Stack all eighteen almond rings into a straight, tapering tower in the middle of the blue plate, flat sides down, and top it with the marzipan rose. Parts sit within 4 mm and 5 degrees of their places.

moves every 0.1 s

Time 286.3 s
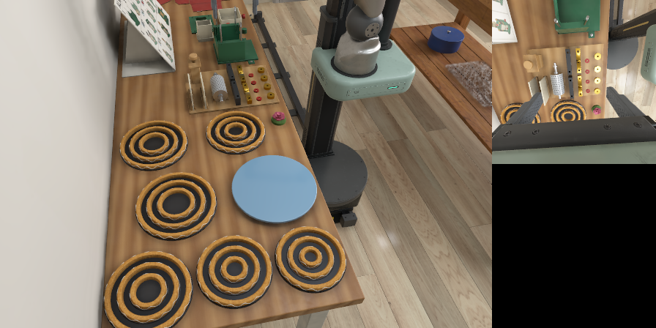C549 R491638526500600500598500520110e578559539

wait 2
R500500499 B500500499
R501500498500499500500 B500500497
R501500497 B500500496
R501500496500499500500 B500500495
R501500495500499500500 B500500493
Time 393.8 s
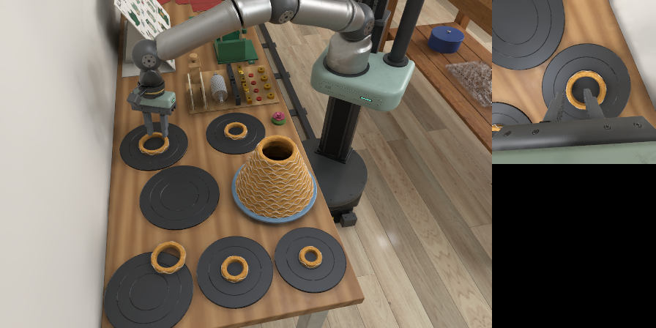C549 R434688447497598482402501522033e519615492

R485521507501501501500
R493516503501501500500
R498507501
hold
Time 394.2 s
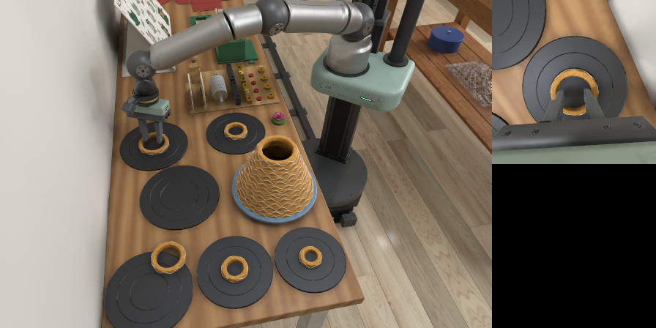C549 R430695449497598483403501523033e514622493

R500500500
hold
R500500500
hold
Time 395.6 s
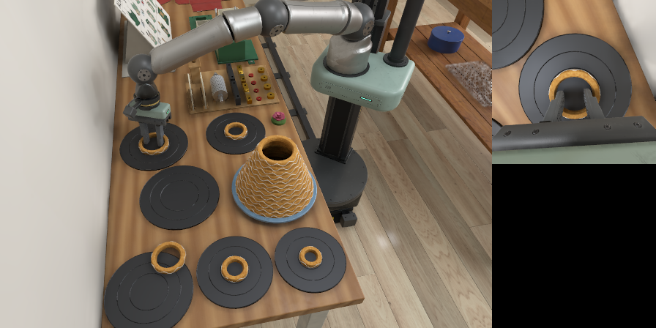C549 R430698449497598483403501523033e514623493

hold
R500500500500500500500
hold
hold
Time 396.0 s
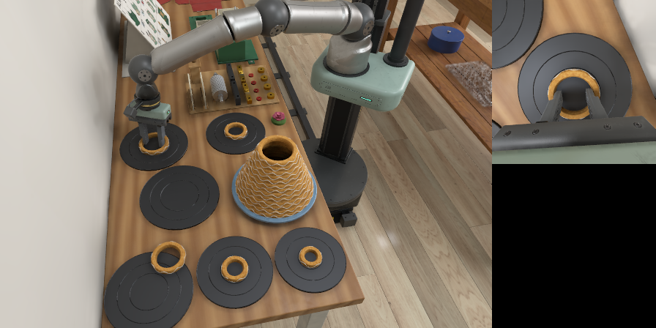C549 R430699449496598483403500523040e515622493

hold
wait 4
R499494500
R500487500
R509482496
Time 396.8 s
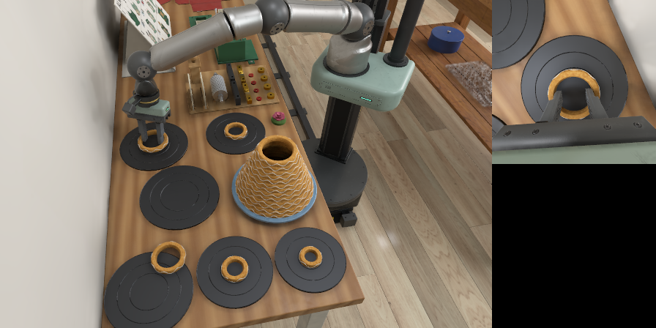C549 R430695449496598483403500523040e515621493

R520480490500499500500
R530476485500498500500
R536474483500497500500
R539473481
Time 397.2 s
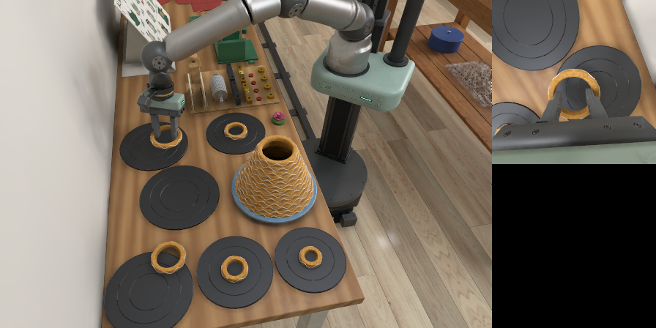C549 R445684442496598482402500520040e525608489

R540474480501498500500
R540475480501497500500
R540475480
R540476480500498499500
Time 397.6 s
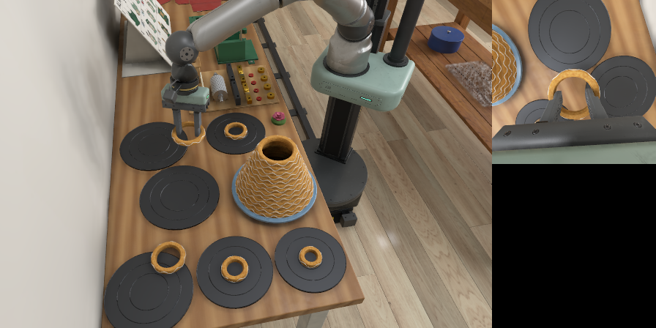C549 R462673433496598483401499517040e539595487

R541476480500497499500
R541477480
R541477479500498500500
R542479479500497500500
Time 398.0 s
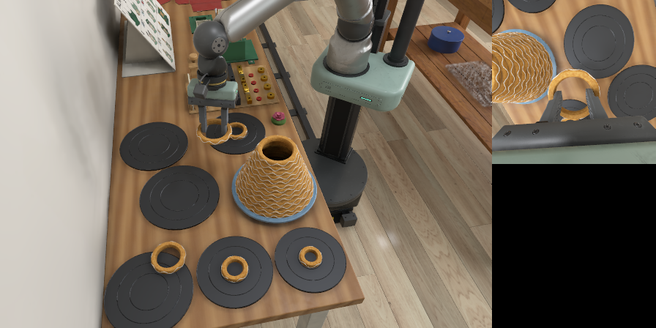C549 R481663424497598483401500513040e552586487

R542479480500497500500
R542480479500498500500
R543482478500498499500
R544485478500498499500
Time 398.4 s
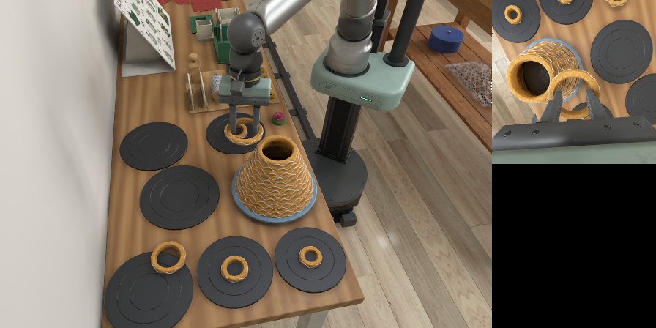C549 R500654415498598482400500510040e563580488

R543488479500498500500
R539496481500498500500
R532504484500498500500
R519511490
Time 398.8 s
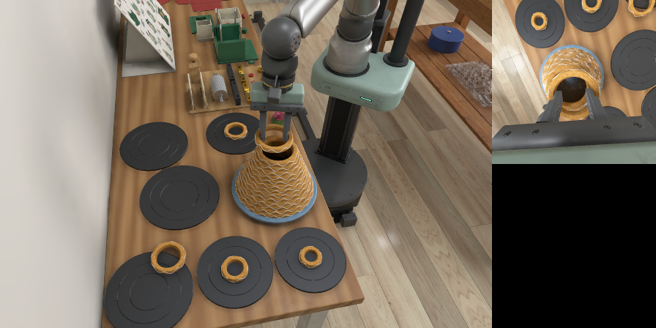C549 R515653408498598482400500507040e572578488

R509512495500499500500
R502508499
hold
R500500500
hold
R500501500
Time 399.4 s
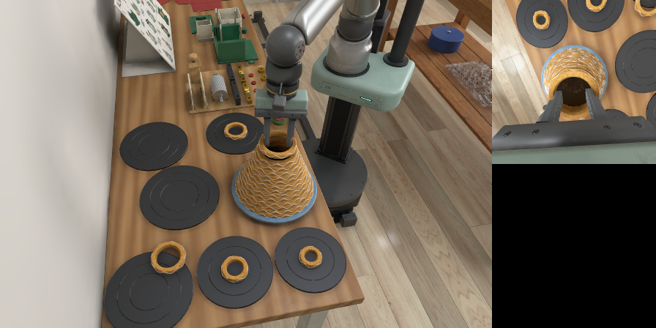C549 R517657407499598482400500506040e572579487

R500505500
R500509500
R500507500
R500503500
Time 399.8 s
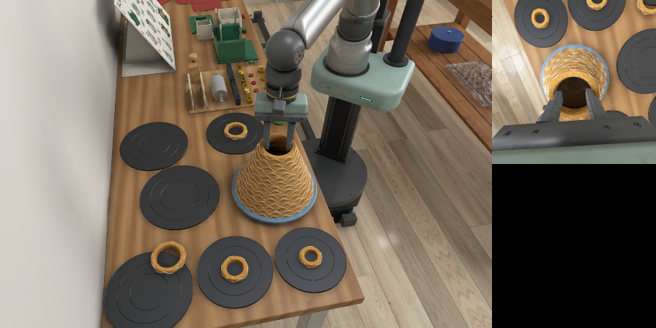C549 R517659407499598483400500506040e572579486

hold
R500501500500500499495
hold
hold
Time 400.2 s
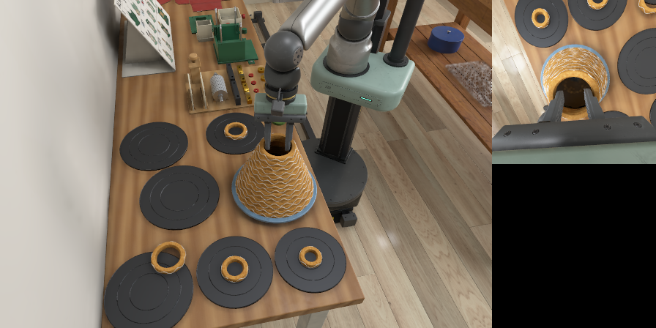C549 R517660407500598482400501506035e572579486

hold
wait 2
R500493500
R499486499500500501500
R495480495497501501500
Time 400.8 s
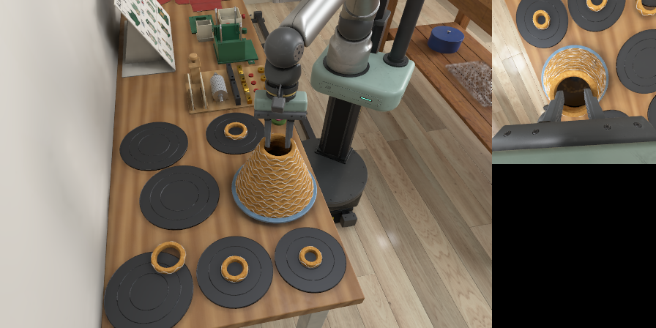C549 R517657407499598482400500506035e572579487

R488479489493502501492
R476488481490504501500
R466501471488505501500
R461512468487505501500
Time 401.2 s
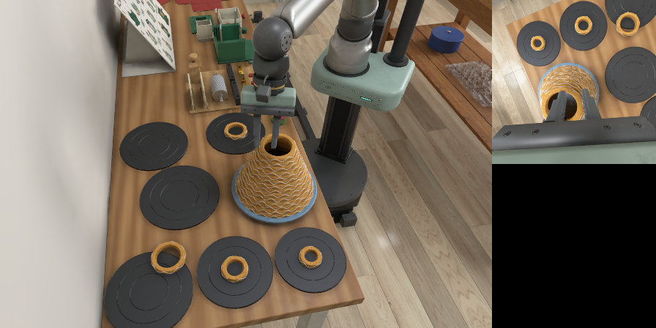C549 R507652398496595469401500512027e567582485

R461518469487505502500
R463521470486505503500
R464524470486505503500
R464524472487506503500
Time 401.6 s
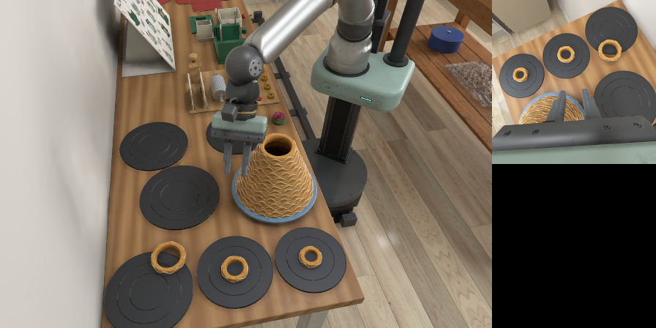C549 R491660385491587451402500519027e556592479

R464526472487506503500
R465527472486505504500
R465527473487505504500
R466527473487505504500
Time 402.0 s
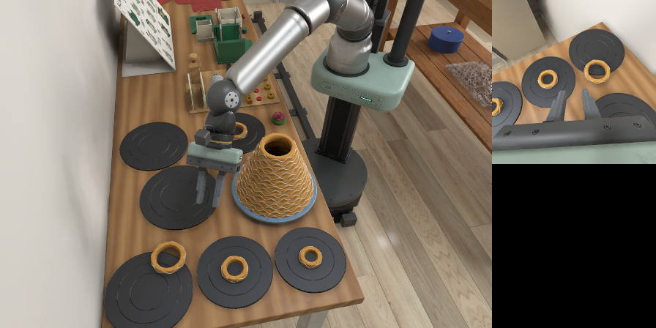C549 R475672372482575437404500527027e545605474

R466528473487505504500
R466529474487506505500
R468530475487506505500
R472527478488505505500
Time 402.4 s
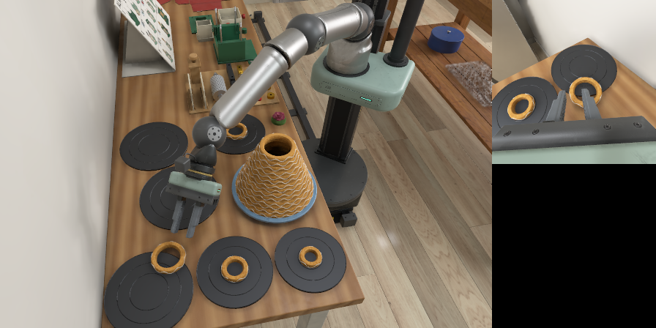C549 R461684361472561426406500535027e535626470

R476524482490504504500
R484518488493503503500
R491513492495502502500
R496506496
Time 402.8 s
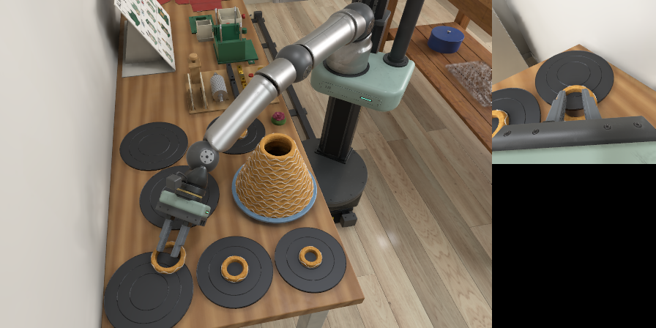C549 R453692355466551421408500539027e530645469

hold
hold
hold
R500506500
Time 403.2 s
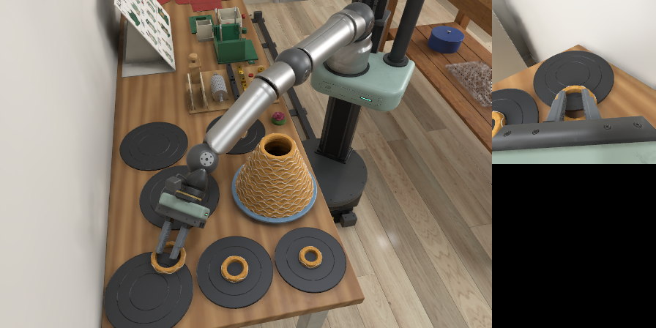C549 R453693355466550421408500540027e530646469

R500511500
R499509500
R500503500499500500510
hold
